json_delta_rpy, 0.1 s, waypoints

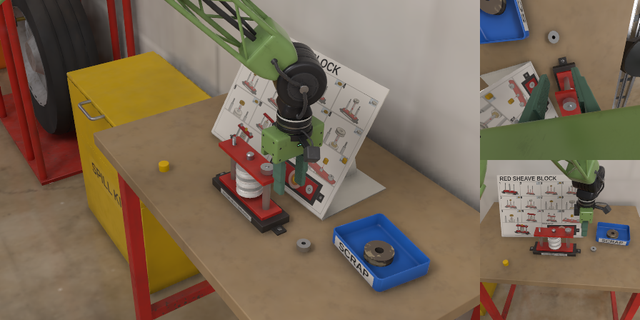R 949 -191 122, 0 0 -100, -97 -25 0, 40. Base. Camera 520 -1070 857, 29 77 -57, 94 -34 1

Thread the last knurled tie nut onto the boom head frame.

{"arm": {"position": {"x": 9.7, "y": -19.2, "z": -24.0}, "rotation": {"roll": 0.0, "pitch": 0.1, "yaw": 26.2}}, "base": {"forward": 0.1, "left": -0.5, "turn_left": 0.0}}
